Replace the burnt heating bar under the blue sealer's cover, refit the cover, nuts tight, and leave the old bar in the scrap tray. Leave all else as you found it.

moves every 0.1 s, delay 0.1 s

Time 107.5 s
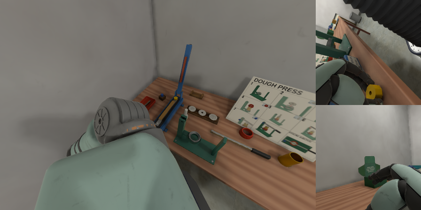C548 R624612185539547579588457482081t513490603i518589604m503590605e522606121 L464655349516596524417500556022t513478604i517443605m504444605e420600286 E568546

Lt501483495i500511497m500507498
L501499500i500512497m500508497
L501496500
L501484500t501483495i499511497e496495500
L501471500
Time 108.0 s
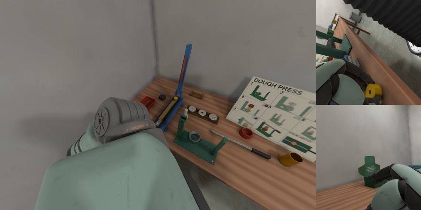C548 R624612185539547579588457482081t513490603i518589604m503590605e522606121 L464655349516596525417500556020t513476604i518444605m503444605e419600286 E568546

L505461499
L512456497500499500500
L522458495
L531465493499499499500e495492508
L540479490499499499500
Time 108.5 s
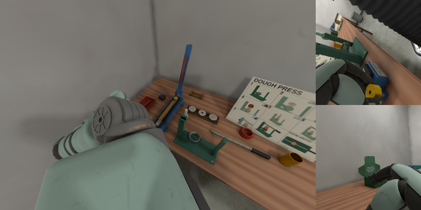C548 R624612185539547579588457482081t513490603i518589604m503590605e522606121 L469635348515596525417499555020t513476604i518444605m503444605e413591288 E568546

L545493489500499499500
L540502491500499499500
L532507493
L518505495
hold
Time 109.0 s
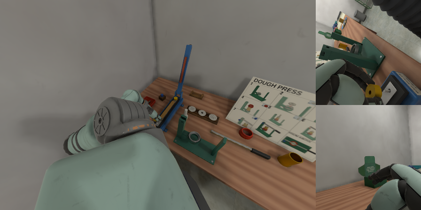C548 R624612185539547579588457482081t513490603i518589604m503590605e522606121 L490632342516596525416500554020t513476604i518444605m503444605e417596293 E568546

L500499500
hold
hold
hold
L499506501498500501500
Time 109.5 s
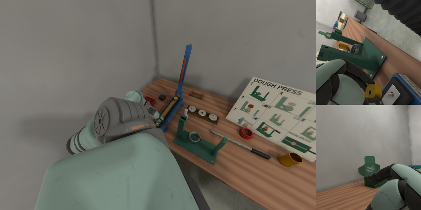C548 R624612185539547579588457482081t513490603i518589604m503590605e522606121 L491633342516596525416500554020t513476604i518444605m503444605e417597293 E568546

L498513501496500501500e505506500
L499512501
L500508500
L500503500
hold
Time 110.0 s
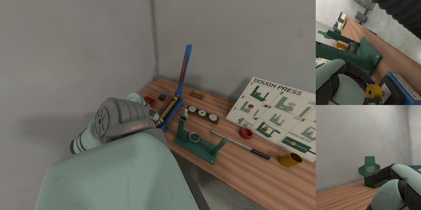C548 R624612185539547579588457482081t513490603i518589604m503590605e522606121 L491638342515597521416502554020t513476604i518444605m503444605e419599293 E568546

hold
L500502500
L500504500500502501500
L500502501500513501500
L499500501500526500500
L499500501500531500500e500490536
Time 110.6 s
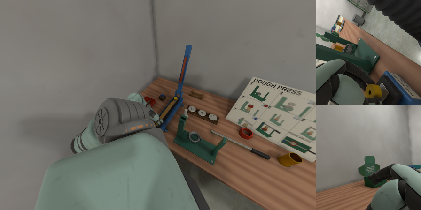C548 R624612185539547579588457482081t513490603i518589604m503590605e522606122 L490639342516597520421501561020t513476604i518444605m503444605e419599296 E568546

L499500502500532500500
L500500501500532500500
L500500501500529500500t501487496i500508498m501505498
L500499501499518500500t500495499i500502500m500502500
Lt500501500i500499500m500499500
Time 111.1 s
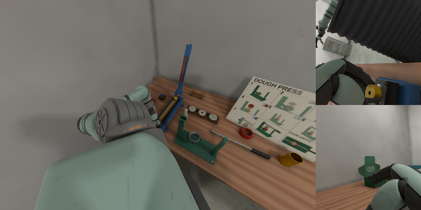C548 R624612185539547579588457482081t513490603i518589604m503590605e522606121 L490639342525596508468501595020t513477604i518444605m503445605e420592315 E568546

L500500500500501501500t500501500i500499500m500499500
Lt500499500i500501500m500501500
Lt500499500i500500499m500500499
L501499500501498500500t500501500i500498500m500498500
L507498501502486499500t500502500i500497500m500497500e501511484
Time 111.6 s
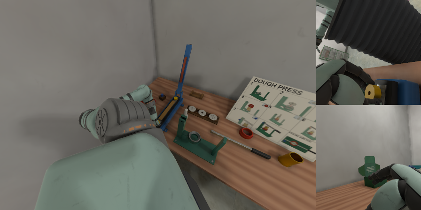C548 R624612185539547579588457482081t513490603i518589604m503590605e522606121 L490639342525597506473501596023t512479605i518443605m503443605e421591317 E568546

L513497504502475497500e502518475
L509497512501478497500m500499500e503513485
L499498517501487499500i500501500e502505495
L480499501e490496482
L466499480e480491464
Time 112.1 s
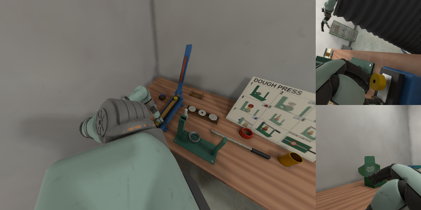C548 R624612185539547579588457482081t513490603i518589604m503590605e522606122 L493639347524596516446500584027t513480604i518439605m503441605e422596311 E568546

L478499469500500500500i501510499
L502500472i501508499m502509498
L526500495i500502500
L536499520i500499500m500501500
L521499532e516506532
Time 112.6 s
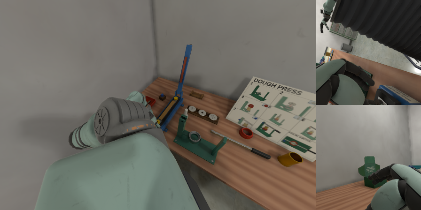C548 R624612185539546580588457482081t513490603i518589604m503590605e523606122 L493638339524596517444500583031t520485605i518442605m503441605e421597306 E568546

L500501530t492492499
L474500505t497496499
L462498479
L477498467i501508499e485495464
L501499471i501508499m502508498e498505479
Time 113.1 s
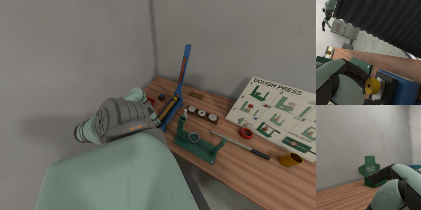C548 R624613185539547579589457482081t513490603i518589604m503590605e520605121 L486639342525596516444501583034t512481604i517434606m502433607e416594302 E568546

L525500495i500502500e511511510
L537500521e520512535
L522499533t498499500m500499500e515505534
L500500530t492492500m500499500e506498520
L475499505t497496500e488491489
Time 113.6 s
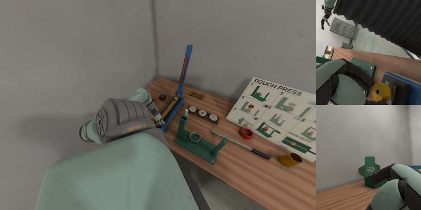C548 R624612185539547579588457482081t513490603i518589604m503590605e522606121 L495639345524596516444500583030t514483604i517441605m504441605e423597310 E568546

L462498479e479489465
L476499467t499500500
L501499471i501508499m501508499
L526500495i501502500
L537500521m500501500e520513534
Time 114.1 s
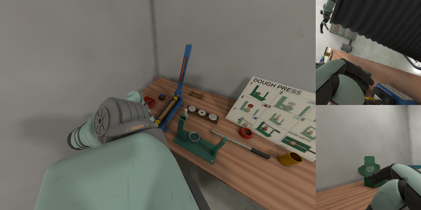C548 R624612185539547580588457482081t513490603i518589604m503590605e522606122 L487639337525595517444500583028t512481604i517441605m503439605e417595299 E568546

L521499533i500499500e516506533
L500501531t491494500e507499519
L475500506t495496499e489492489
L463498479t498498500e479489465
L477498467t499499500
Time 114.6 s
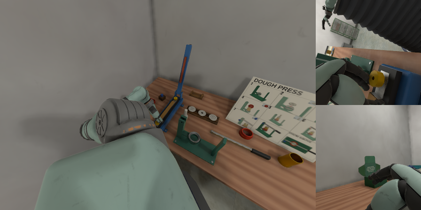C548 R624612184539547579589457482081t513490603i518589604m503590605e521605120 L490639345525596515444501583032t514482605i516433606m504440605e420597306 E568546

L501499471i501508499m501508498
L526500495i500502500
L536500521m500501500e520513534
L521499533e516507533
L500501531t492494500
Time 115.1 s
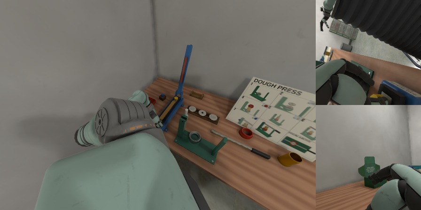C548 R625612185539546580588457482081t513490603i518589604m503590605e523606122 L494639340524596517444500583034t523487605i518441605m503441605e422598305 E568546

L475500506t496496499
L462498479
L476498467t498499500e486495463
L501499471i501509499
L526500495i500502500
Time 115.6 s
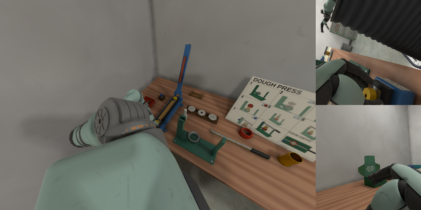C548 R624612185539547579589457482081t513490603i518589604m503590605e521606122 L484639339524596516444500583030t513481604i517439606m503437606e416595299 E568546

L536500520
L521499532i500499500e516506533
L501500531t492492499
L483499511t497496499
L477498491
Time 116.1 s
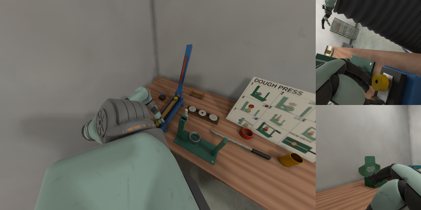C548 R624612185539547579589457482081t513490603i518589604m503590605e522606121 L494640346524596515445501583029t514482605i518441605m503440605e423598309 E568546

L487500483
L500500485t501500500i501510499
L503500492t501500500i501508499
Li501503500
Li501500500
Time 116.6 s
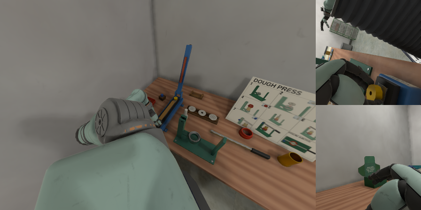C548 R624612185539547579588457482081t513490603i518589604m503590605e522606122 L491640342525596516444500583027t513481604i517442605m503440605e421598304 E568546

Li500499500
L502499500
L507498502
L511497505
L507498514e508504513
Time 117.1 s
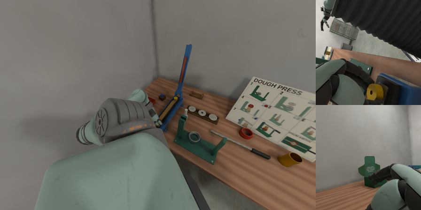C548 R624612185539547579588457482081t513490603i518589604m503590605e522606121 L492640342524596516445500583028t513481604i518441605m503440605e421598305 E568546

L498499519t499500500
L480499501
L466499479
L478499468i501509499
L497499468501499501500i501511499e497503473
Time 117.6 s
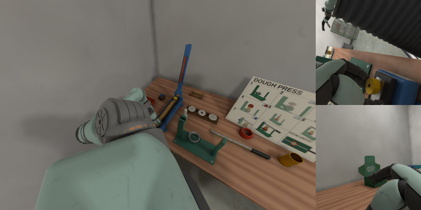C548 R624612184539547579589457482081t513490603i518589604m503590605e520605121 L486639343525595516444501583035t513481604i516432606m500435607e417596302 E568546

L516498487500492500500i501503500m501504499e508513489
L524499509499483500500i501500500m500501500
L514501517499475500500
L501501515500472500500t495501500i500502500m500503500
L498502510501481500500t492503501i500504500m500505500
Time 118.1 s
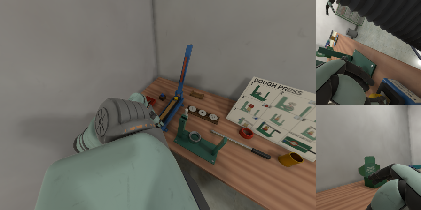C548 R624612185539547579588457482081t513490603i518589604m503590605e522606122 L492639339519596521426500567026t521479604i518441605m503441605e421601294 E568546

Lm500505500
Lt499501500i500504500m500505500
L499499501500500500500i500499500m500505500
Li500499500m500506500
Lt500494499i500503499m500502499
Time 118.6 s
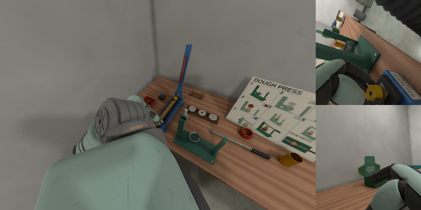C548 R624612185539547579588457482081t513490603i518589604m503590605e522606121 L491640342515596525415500553025t513482605i518444605m503446606e422602289 E568546

Lt501487498i499509498m501504498
Lt501481495i499513496m501506496
L499499501500502500500t501486496i499510497
L499499501500512500500t500487497e499497513
L499499501500523500500t500486496i499511497
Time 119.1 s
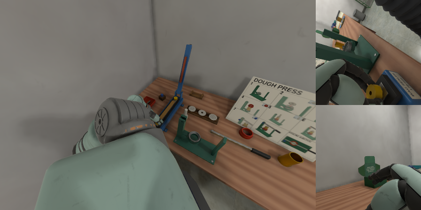C548 R624612185539547579588457482081t513490603i518589604m503590605e522605122 L491640342516596524418500557020t514479604i518445605m504446605e421602292 E568546

L499499501500528500500t500488497i500509497m500506498
L498499501499526500500t499486496i500511497
L498499500499516500500t498485496i500513496
L499499499500506500500t496485496i500515496m501505498
Li500515495
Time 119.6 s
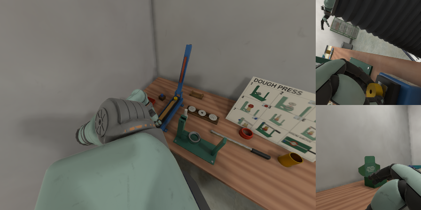C548 R624612185539547579589457482081t513490603i518589604m503590605e521605121 L491640342524596516444500583018t517477604i517444605m503448605e420598304 E568546

Lt494486496
L499499500500500500500
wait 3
L499499499500501500500t495488496i500512496m500504498
L498499498500502500500t497495499i500505499m500502499
Lt500501500i500499500m500499500
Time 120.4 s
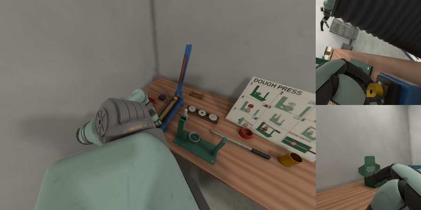C548 R624612185539547579589457482081t513490603i518589604m503590605e522606121 L491640342525596516445500583018t517477604i517444605m503448605e420598304 E568546

Lt500501500i500499500
Lt500502500i500498500m501498500
L499497499t500499500i500501500m501500500
L498486500t500502500i500498500m500498500
L495472500t498508500i500493500m500488499
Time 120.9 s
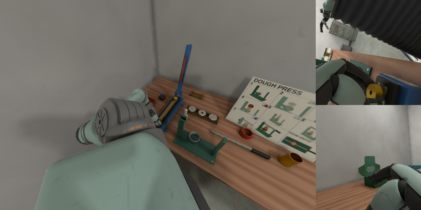C548 R624612185539547579588457482081t513490603i518589604m503590605e522606121 L491640342525596516446500584023t517480604i517442606m503446606e420597304 E568546

L490462500t497514500i500486499m500482498
L486458501t497511500i500489499m500485499e483470506
L485460502t497506500m500493500e485471504
L487466502e487474502
L493480501e493485501
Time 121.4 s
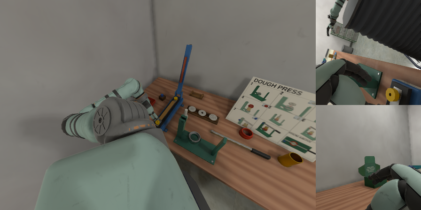C548 R624612185539547579588457482081t513490603i518589604m503590605e522606121 L485621343525596516446500584049t514491604i517430605m503429605e412583308 E568546

L498493500e498496500
hold
hold
hold
hold
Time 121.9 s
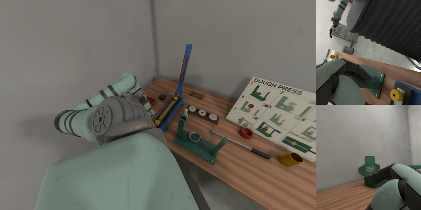C548 R624612185539547579588457482081t513490603i518589604m503590605e522606121 L483616343525596516446500584050t513492604i517429605m503429605e410579308 E568546

hold
hold
hold
hold
hold
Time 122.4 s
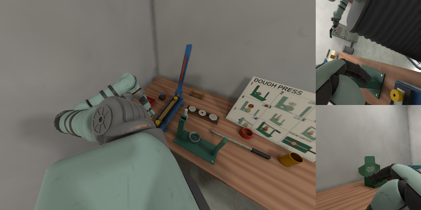C548 R624612185539547579588457482081t513490603i518589604m503590605e522606121 L483616343525596516446500584050t513492604i517429605m503429605e410579308 E568546

hold
hold
hold
hold
hold
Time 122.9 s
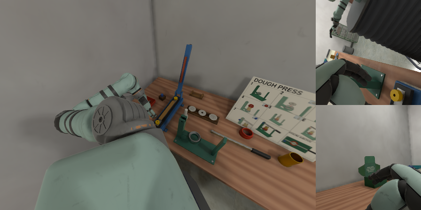C548 R624612185539547579588457482081t513490603i518589604m503590605e522606121 L483616343525596516446500584050t513492604i517429605m503429605e410579308 E568546

done
